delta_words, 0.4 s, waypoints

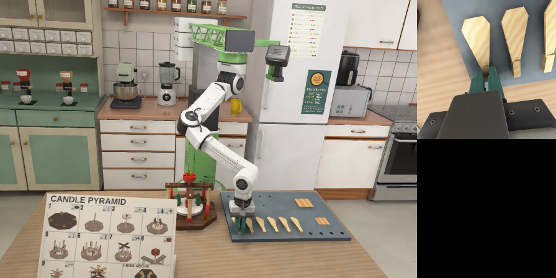R 174 802 1082, 0 100 0, 100 0 9, 11. Base. Camera 834, 2 36 93, 100 -6 0

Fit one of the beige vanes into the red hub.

R left 30 up 89 away 20 cw 4 close 11 B500500500
